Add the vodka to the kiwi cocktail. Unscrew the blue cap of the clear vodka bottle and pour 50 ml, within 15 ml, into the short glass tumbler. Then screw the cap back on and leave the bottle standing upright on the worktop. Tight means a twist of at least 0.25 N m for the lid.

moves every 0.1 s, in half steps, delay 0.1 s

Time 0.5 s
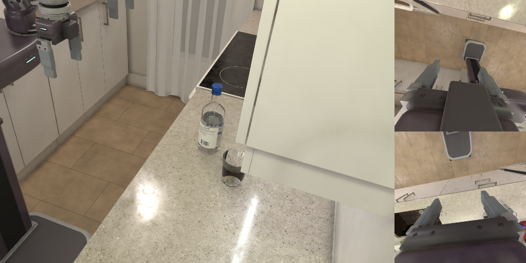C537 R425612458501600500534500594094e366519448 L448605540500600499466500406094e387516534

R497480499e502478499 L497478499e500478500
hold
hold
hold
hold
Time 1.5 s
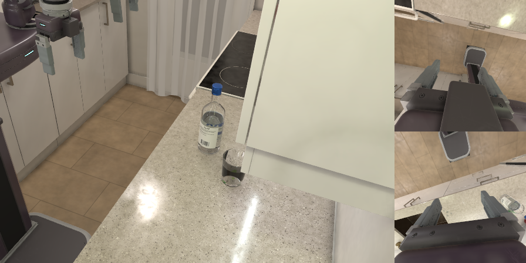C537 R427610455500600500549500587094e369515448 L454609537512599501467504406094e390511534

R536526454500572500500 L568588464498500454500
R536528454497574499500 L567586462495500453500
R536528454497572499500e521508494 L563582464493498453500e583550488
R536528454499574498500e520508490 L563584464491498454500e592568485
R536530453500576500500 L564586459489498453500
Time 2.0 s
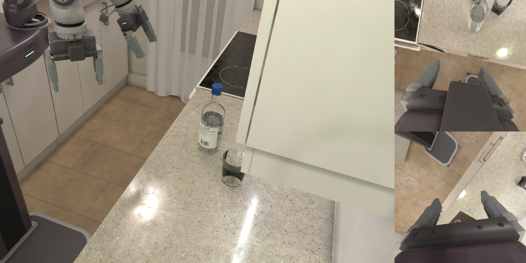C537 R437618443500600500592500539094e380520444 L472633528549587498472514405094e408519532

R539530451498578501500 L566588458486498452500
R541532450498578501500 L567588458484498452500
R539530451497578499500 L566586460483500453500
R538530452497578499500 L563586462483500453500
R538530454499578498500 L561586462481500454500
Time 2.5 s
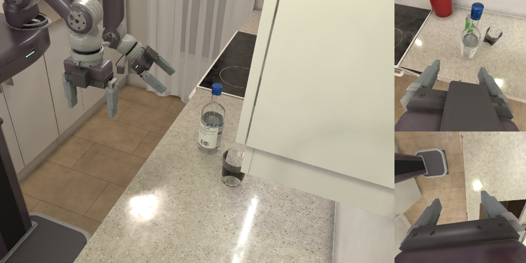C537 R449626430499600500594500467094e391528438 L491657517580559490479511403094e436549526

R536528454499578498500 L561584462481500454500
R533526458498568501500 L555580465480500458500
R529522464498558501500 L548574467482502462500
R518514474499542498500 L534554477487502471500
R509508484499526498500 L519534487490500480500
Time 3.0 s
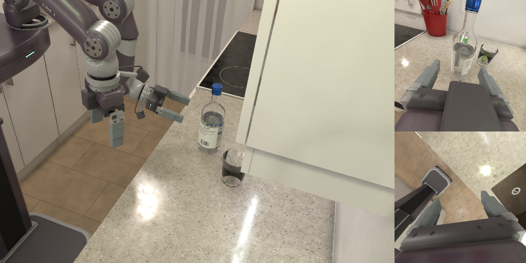C537 R458634419499600500557501418094e401538432 L506678508595524482481502402094e447592520

R502502493499512498500 L506514493494500489500
hold
hold
hold
hold
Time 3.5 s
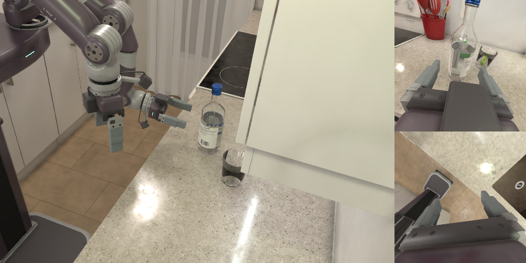C537 R459634418500600500550500413094e402539430 L508681507597517482481500402094e446602519

hold
hold
R496496500 L497496499
hold
R496498500
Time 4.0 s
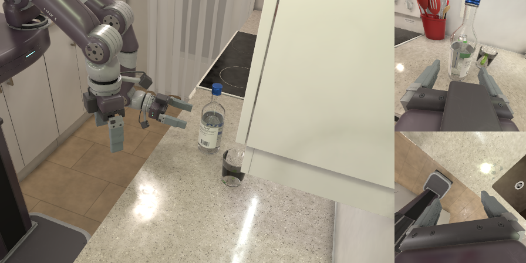C537 R459634418500600500550500414094e402539430 L508681507597517482481500402094e446602519

hold
hold
L506500498
L518504496
L538508492
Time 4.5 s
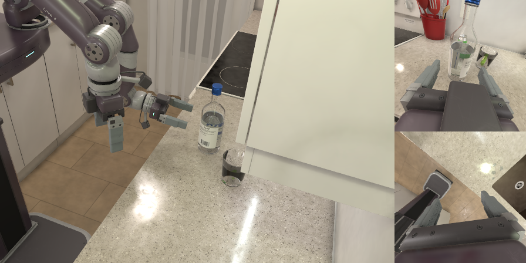C537 R459634418500600500550500414094e402539430 L509681506597517482481500402094e446602519

L556510490
L572508486
L576504487
L568500487
L554498490
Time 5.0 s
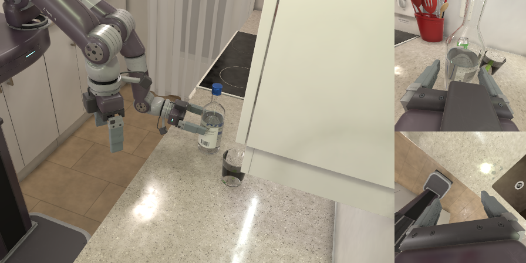C537 R459634418500600500550500414094e402539430 L527684503597517481481500402094e447608519

L540496492
L524498495
L509498497
hold
hold
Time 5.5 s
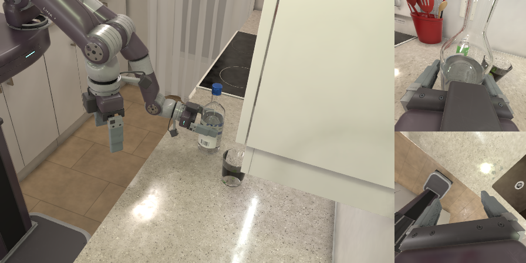C537 R459634418500600500550500414094e402539430 L535684501597517481481500402094e447613519

L498496501500500500460
L498496501500500500460
L498498501500500500460
L498498501500500500490
L498498501500500500490
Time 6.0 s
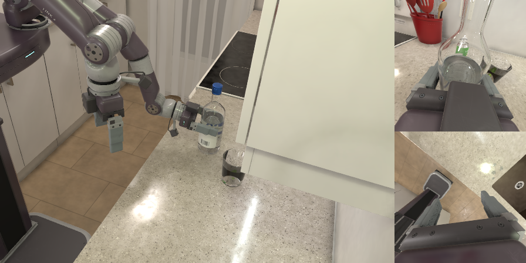C537 R459634418500600500550500414094e402539430 L535684501597517481481500402083e447612519

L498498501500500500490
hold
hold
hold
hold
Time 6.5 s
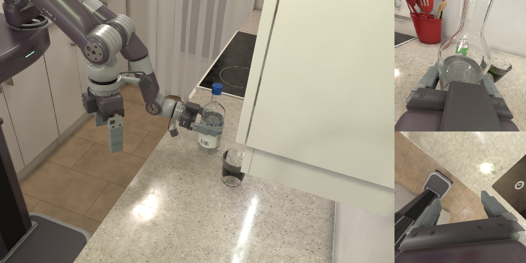C537 R459634418500600500550500414094e402539430 L535684501597517481481500402083e447613519

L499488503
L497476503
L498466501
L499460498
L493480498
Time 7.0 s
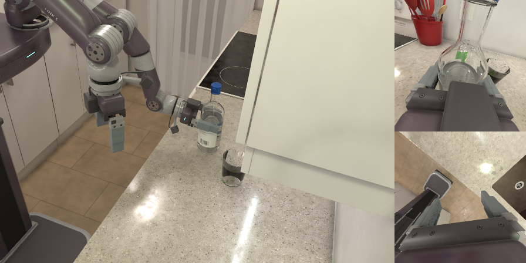C537 R460634418500600500550500414094e402539430 L535680502597517482481500402084e448608519

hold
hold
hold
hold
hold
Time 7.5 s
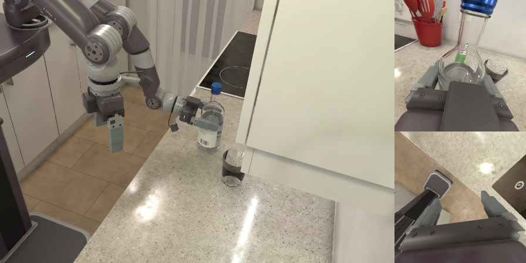C537 R459634418500600500550500414094e402539430 L535679501597517481481500402085e448606519

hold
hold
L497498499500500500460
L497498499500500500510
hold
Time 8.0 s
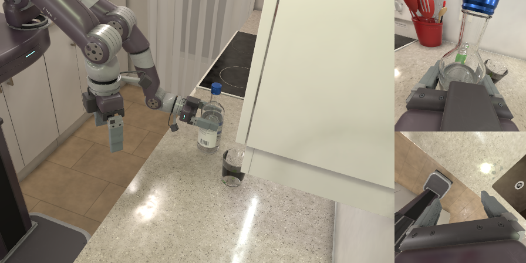C537 R459634418500600500550500414094e402539430 L535678501597517481481500402083e448606519

L497498499
hold
L498498501
L498504501
L496510501
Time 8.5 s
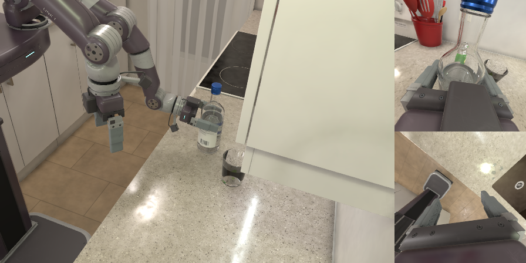C537 R459634418500600500550500414094e402539430 L535679501597517481481500402093e448606519

L496518500
L496520500
L496518500
L498508501
L498502501
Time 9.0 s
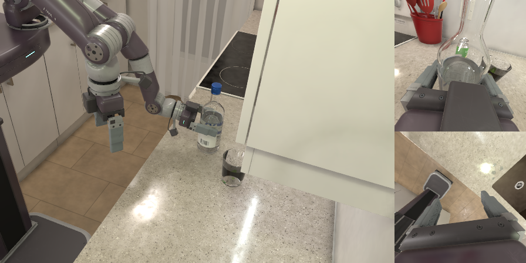C537 R459634418500600500550500414094e402539430 L535684501597517481481500402093e447612519

hold
hold
L497496499500500500460
L497496499500500500460
L497496499500500500460
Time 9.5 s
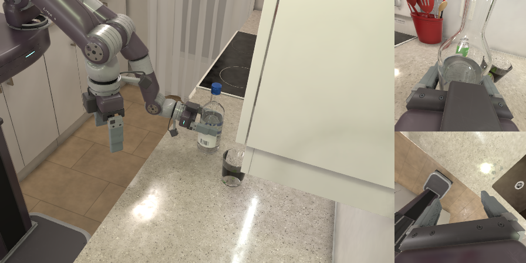C537 R459634418500600500550500414094e402539430 L535684501597517481481500402083e447612519

L497496499502500499490
L497496499502500499490
L497498499500500500490
hold
hold
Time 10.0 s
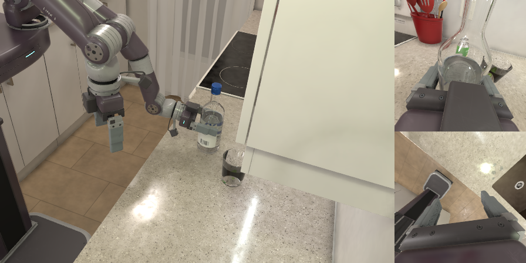C537 R459634418500600500550500414094e402539430 L535684502597517481481500402083e447612519

hold
hold
L497486499
L496476500
L497464499
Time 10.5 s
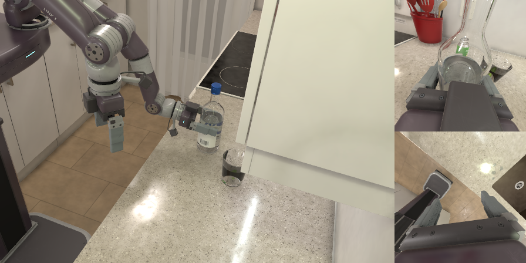C537 R459635418500600500550500414094e402539430 L534684501597518481481500402083e447612519

L499460498
L497466499
hold
hold
L500492500
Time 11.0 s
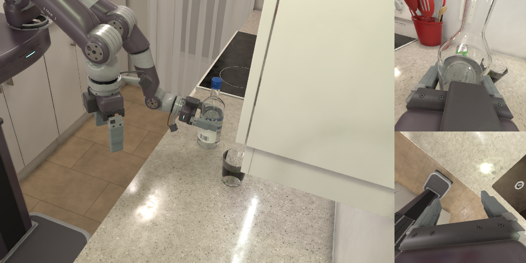C537 R459634418500600500550500414094e402539430 L534679501597518481481500402083e448606519

L497492499
L490492491500502500500
L482492481500504500500
L472490464501508497500
L461492446501512497500
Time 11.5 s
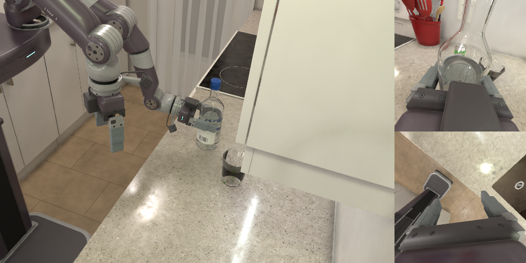C537 R459634418500600500550500414094e402539430 L533679499596518480479500402083e448605518

L450494429500516500500
L442494419500518500500
L438494414499520498500
L438494414499520498500
L439494416500520500500
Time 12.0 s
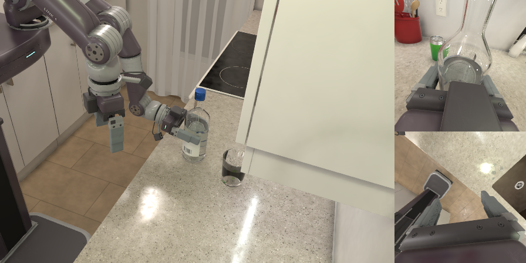C537 R459634418500600500550500414094e402539430 L519679479592517465465500407083e445603509

L439494416500520500500
L439492416499520498500
L437494417499520498500
L437494417500520500500
L437494417500520500500
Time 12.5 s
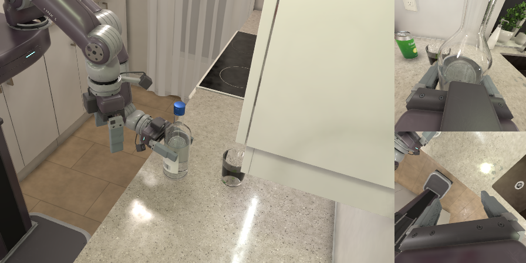C537 R459634418500600500550500414094e402539430 L503679457585517449449500414083e439602497

L437494417500520500500
L438494419500522500500
L438494419499522498500
L438494421499520498500
L436494421500518500500
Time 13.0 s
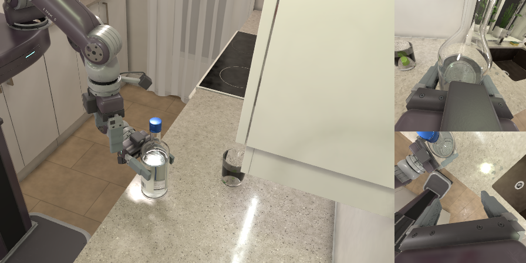C537 R459634418500600500550500414094e402539430 L487679435574517435434500425083e432602486

L438494421500520500500
L440498424500518500500
L445502433500516500500
L458510451500512500500
L474518471
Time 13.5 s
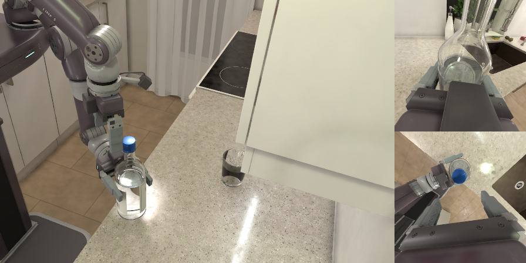C537 R459634417500600500550500414094e402539430 L472680415563517424423500436083e423604477

L485518489
L492512496
hold
L497498503
hold
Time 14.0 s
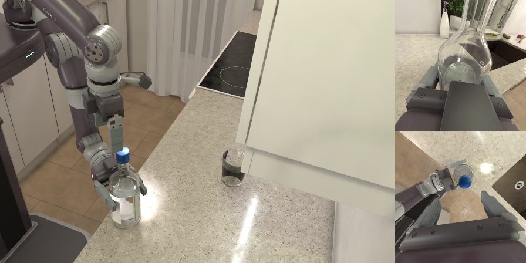C537 R459634418500600500550500414094e402539430 L470684411562517423422500438083e420609475

hold
R503506503500500500491
R511514502500500500481
R522530501
R530544500500500500490
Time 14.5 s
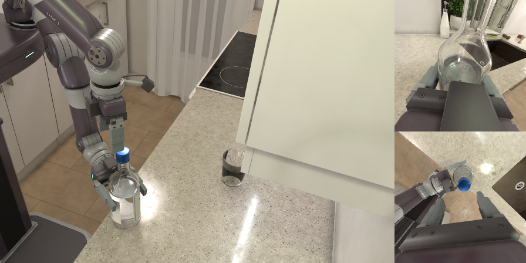C537 R461637418500600500550500414075e403541430 L470684411562517423422500437083e420609475

R526554501
R518556502499500498490
R507544502
R501526502
R499510503
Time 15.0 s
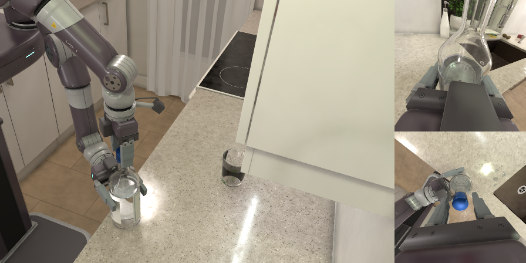C537 R467650417500600500550501414055e411552429 L470684411561518423422500437083e420609475

hold
hold
R496498501500500500460
R496498501500500500460
R497498503500500500466
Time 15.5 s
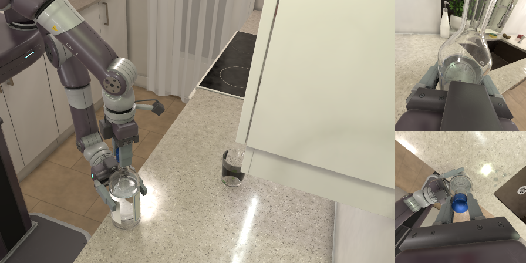C537 R467651417500600500550500414034e411553429 L470684411561518423422500437083e420609475

hold
hold
hold
R497498503500468500500
R497496503500434500500
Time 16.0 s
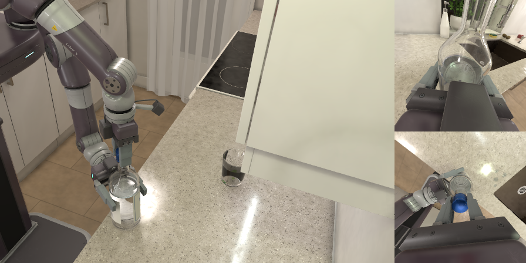C537 R467651417500600500552500415033e411553429 L470684411562518423422500437083e420609475

R497496503500408500500 L496496501
R497496503500396500500
R498496505502392499500
R496496506502390499500
R496496506502392499500
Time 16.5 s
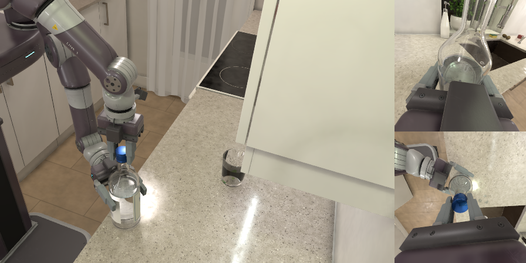C537 R467651417500600499599500486033e411553429 L469684411562517423422500437083e420609475

R496498506502392499500
R496498506503392501500
R495498504504392500500
R493498505504392500500
R493498505503392501500
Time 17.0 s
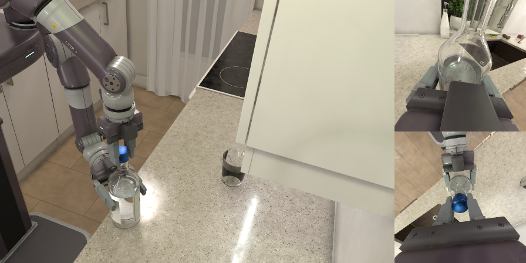C537 R467651417501600499565500576033e411552430 L469684411562517423422500437083e420609475

R493498505503392501500
R493498505503392503500
R493498503503392503500
R493498503503392501500
R493498503503392501500
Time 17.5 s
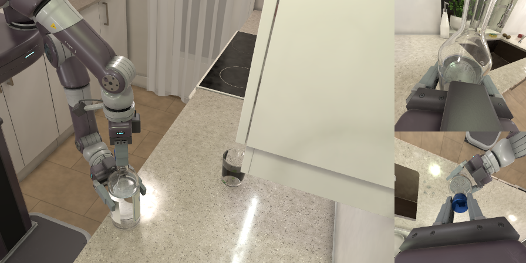C537 R466651417501600499471501596033e410552429 L469684411562517423422501437083e419609475

R493498503503392503500
R494498502503394503500
R494498502501394504500
R494496502501392504500
R494496500501392504500
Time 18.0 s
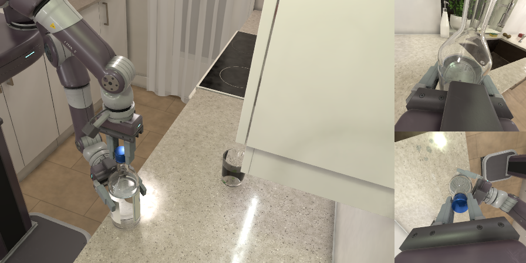C537 R467651417501600499404502527033e410552429 L469684411562518423422500437083e420608475

R494494500501392504500
R494494500501394504500
R494492502501406504500
R494492502501422502500
R496492501501454502500
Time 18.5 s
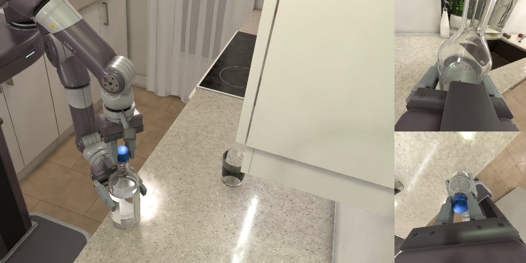C537 R466650417500600500421500439033e410552429 L469684411561518423422500438083e420608475

R498496501500482500500
R498498501
hold
R496496501
R496490501
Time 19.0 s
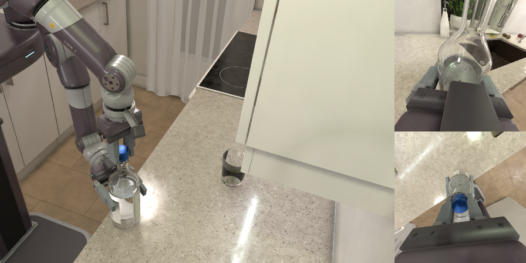C537 R466650417500600500431500428033e410552429 L469684411561518423422500438083e420609475

R496480501
R494464502
R488452502
R477450507 L499486503
R471454509 L497474503
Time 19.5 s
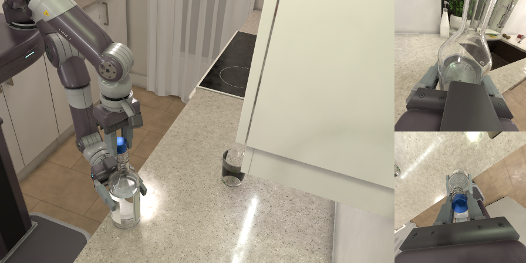C537 R465642417500600500430500428033e408548429 L469684411561518423422499438083e420609475

R473466508 L498462501
R479478508 L500462500
R489488506 L500474500
hold
R499498503 L498492501
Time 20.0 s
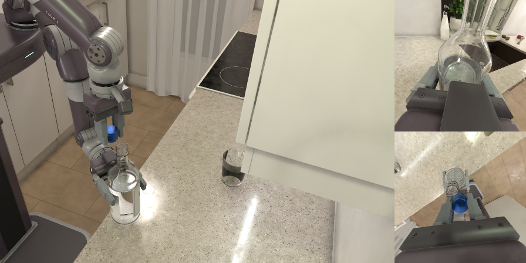C537 R460636418500600500430500428033e403541431 L469679411561518423422500438083e420603474

hold
hold
L497492503
R496496506
R496496506 L498490505
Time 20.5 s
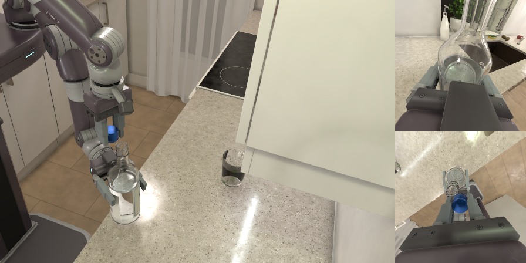C537 R460636418500600500430500428033e403541431 L469679411561518423422500437083e420603474

hold
hold
hold
L502494506498500501500
L506494511498500505500
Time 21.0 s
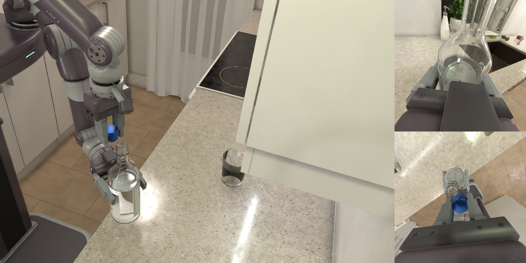C537 R460636418500600500430500428033e402541431 L469678411561518423422500438083e420602474

L514492516497498510500
L525492521497498514500
L536492527493496522500
L543494535493494526500
L547496540492494531500
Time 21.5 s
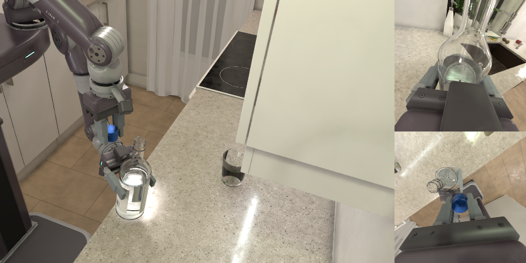C537 R460636418500600500430500428033e402541431 L476678416560524423424485436083e425600478

L550496541490494531500
L552498542490494531500
L550502543493494533500
L548504544493494533500
L548504542490492531500
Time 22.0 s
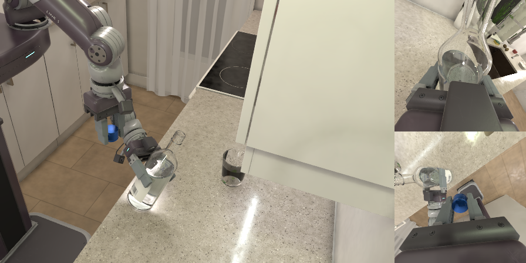C537 R460636419500600500430500428033e402540431 L490680426554536424436459435083e435596487

L545508541491492533500
L543508542491494533500
L542508544491494533500
L539512543491492533500
L538514539491492533500
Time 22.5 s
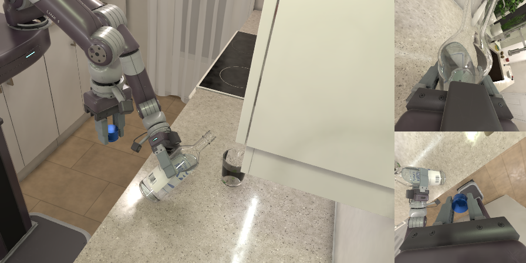C537 R461636419500600500430500428033e402540431 L503684437545546423456436436083e443598498

R494498502 L536514538491492533500
L528510534491494533500
L519506529488494532500
L510502520490496529500
L500500511490496529500
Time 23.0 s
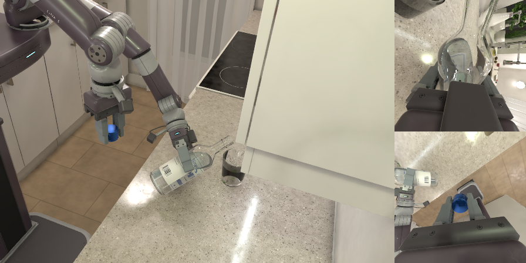C537 R460636419500600500430500428033e402540431 L512689445533551421482421441083e448606507

L493494505492496524500
L489492500492498520500
L489490500494500513500
L490492502496500508500
hold
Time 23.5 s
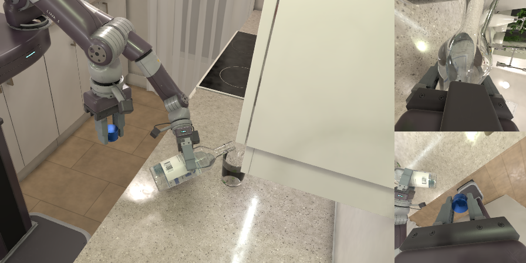C537 R460636419500600500430500428033e402540431 L511689445525552418497416445083e448611509

L494492500499500503500
hold
L494492502
L494490502497500503500
L493482498495500510500
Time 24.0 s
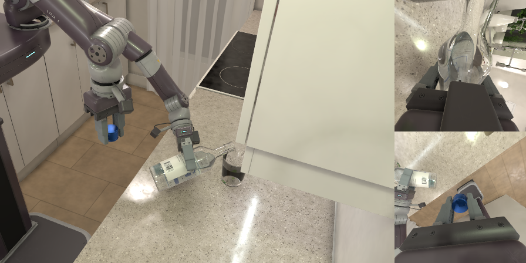C537 R460636419500600500430500428033e402540431 L511689445524552418498416446083e448611509

L492474496495500515500
L492470495493500515500
L492470495492500518500
L493472494492500518500
L494472496493500515500
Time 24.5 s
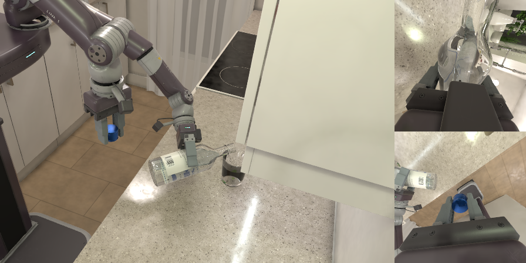C537 R460636419500600500430500428033e402540431 L510685443517551415510414450083e448611510

L495480498
L496486501499498503500
hold
hold
L493494503
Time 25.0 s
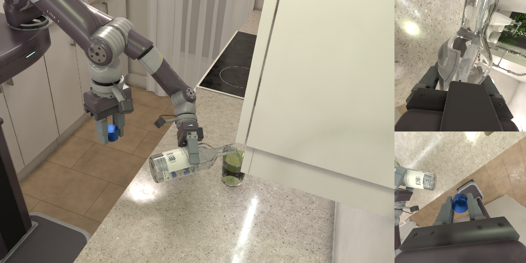C537 R460636419500600500430500428033e402540431 L510682442515550415515413452083e448612510

hold
L494502502502502493500
L494512502505502485500
L495518504507500485500
L495518504505500485500
